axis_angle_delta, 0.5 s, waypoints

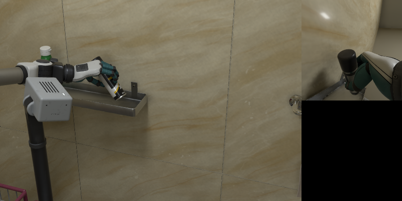R 259 632 1153, 44 55 -71, 74 23 63, 41, tips 15 20 124, 21 75 125, 4 77 125, -12 72 122. Camera 970 -799 1944, -32 82 -48, 94 35 -1

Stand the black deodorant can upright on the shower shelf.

position: 0.0 0.5 0.1; rotation: 0.46 0.81 -0.37 22.3; gripper: 2.5; thumb: 0.1 2.3 -0.6; index: 0.0 -1.2 -0.3; middle: 0.0 -0.8 -0.2; ring: 0.1 -0.3 -0.1
